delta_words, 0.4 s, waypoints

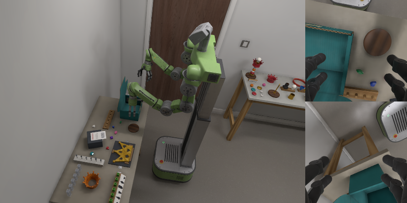R 38 1276 1655, -14 97 -18, 80 0 -60, 89, tips 18 -53 147, 18 52 147, -18 52 147, -18 -52 147. L -47 1323 1259, 0 100 0, 1 0 -100, 102, tips 19 59 147, 18 -59 147, -18 -60 147, -18 60 147. Base. Camera 2294, 6 69 72, 100 -9 0

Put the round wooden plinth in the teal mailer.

R right 0 open 1t500500500i500500500m500500500r500500500 L right 2 down 3 near 7 cw 1 close 2t500497500i500502501m500504500r500497500
